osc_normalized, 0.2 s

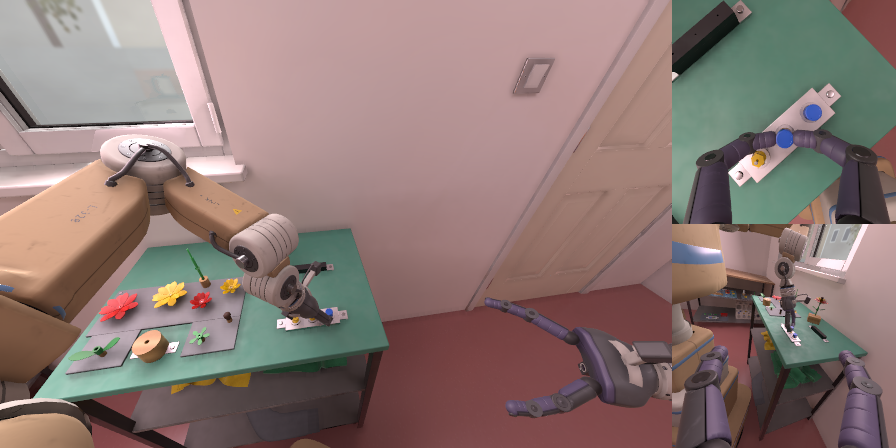R 357 -155 168, -8 97 -21, 97 12 19, 126, tips 0 -74 146, 0 74 147. L 381 196 23, 37 -7 -93, -17 -99 0, 14, tips 0 17 130, 0 -14 130. Base. Camera 112 30 530, 75 29 -60, 36 -93 0

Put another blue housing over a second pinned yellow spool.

[0.000, 0.000, 0.000, 0.000, 0.000, 0.000, -1.00, 0.000, 0.000, 0.000, 0.000, 0.000, 0.000, -0.002, 0.000, -0.008, 0.000, 0.000, 0.000, 1.00, 0.000, 0.000, 0.000, 0.000, 0.000, 0.000, 0.000, 0.000, 0.000]
